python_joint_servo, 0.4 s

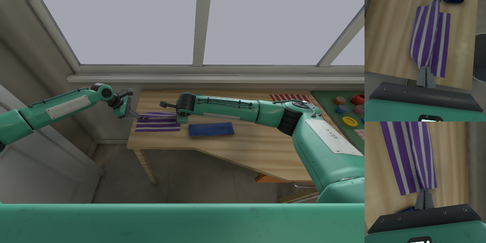R joints 68 21 -90 96 43 -69 -11, 627 19 803, 45 18 -87, 89 1 46, 2. L joints 65 52 -81 90 94 -57 -60, 631 242 799, 11 -46 -88, -99 0 -13, 2. Torso joints 610. Base. Head 0 52. Camera 131 1 1394, 61 0 -79, 0 -100 0
right.servo_j([1.185, 0.361, -1.563, 1.676, 0.757, -1.203, -0.191])
right.gripper.move(0.002)
left.servo_j([1.134, 0.900, -1.422, 1.576, 1.646, -0.996, -1.054])
left.gripper.move(0.002)
torso.move(0.610)
base.move(0.000, 0.000, 0.000)
head.move(-0.002, 0.907)

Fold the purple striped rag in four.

right.servo_j([1.139, 0.366, -1.605, 1.741, 0.593, -1.223, -0.091])
left.servo_j([1.119, 0.921, -1.458, 1.616, 1.625, -0.967, -1.028])
left.gripper.move(0.000)
